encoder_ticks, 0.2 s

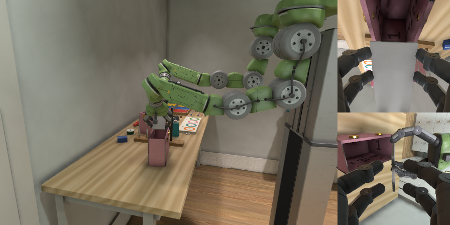R joints 6 9 69 30 105 -138 -30, 569 -57 270, -4 76 -64, -3 64 77, 25, tips 18 -21 146, 18 21 147, -18 21 146, -18 -21 147. L joints 1 2 59 46 87 -128 -122, 563 44 191, 3 -64 -77, 100 5 0, 55, tips 18 35 146, 18 -36 146, -18 -35 146, -18 35 146. Torso joints 787. Base. Camera 394 992 487, 13 -96 -25, -99 -14 2
2115,2147,2831,2384,3239,483,1708,25,18,-21,146,18,21,147,-18,21,146,-18,-21,147,2058,2072,2721,2573,3033,593,665,55,18,35,146,18,-36,146,-18,-35,146,-18,35,146,787,0,0,2048

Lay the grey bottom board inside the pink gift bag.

2097,2131,2813,2411,3207,521,1686,26,18,-21,146,18,21,146,-18,21,146,-18,-21,146,2058,2073,2721,2573,3033,594,665,40,18,22,143,18,-16,142,-18,-16,142,-18,16,142,787,0,0,2048
